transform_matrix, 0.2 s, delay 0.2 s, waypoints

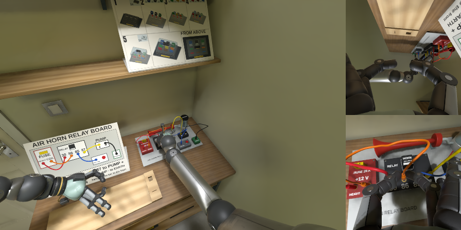R 745 -55 92, 74 7 -67, 13 -99 5, 5, tips 0 -12 144, 23 87 141, 0 11 147, -23 77 146. L 449 217 187, 20 -72 -67, 97 26 1, 21, tips 0 20 129, 23 -103 129, 0 -19 130, -23 -103 129. Base. Camera 139 -13 792, 75 -14 -64, -18 -98 0
right matrix: 0.657 0.131 0.742 0.745 0.123 -0.990 0.065 -0.055 0.743 0.048 -0.667 0.092; gripper: 0.005; thumb: 0.000 -0.012 0.144; index: 0.023 0.087 0.141; middle: 0.000 0.011 0.147; ring: -0.023 0.077 0.146
left matrix: -0.169 0.965 0.200 0.449 0.645 0.262 -0.718 0.217 -0.746 0.008 -0.666 0.187; gripper: 0.021; thumb: 0.000 0.020 0.129; index: 0.023 -0.103 0.129; middle: 0.000 -0.019 0.130; ring: -0.023 -0.103 0.129
base: 0.000 0.000 0.000

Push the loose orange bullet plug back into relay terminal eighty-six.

right matrix: 0.658 0.130 0.742 0.747 0.126 -0.990 0.063 -0.055 0.743 0.052 -0.668 0.075; gripper: 0.000; thumb: 0.000 -0.004 0.141; middle: 0.000 -0.005 0.139
left matrix: -0.169 0.965 0.200 0.449 0.644 0.262 -0.719 0.217 -0.746 0.008 -0.666 0.187; gripper: 0.022; middle: 0.000 -0.019 0.131
base: 0.000 0.000 -0.001
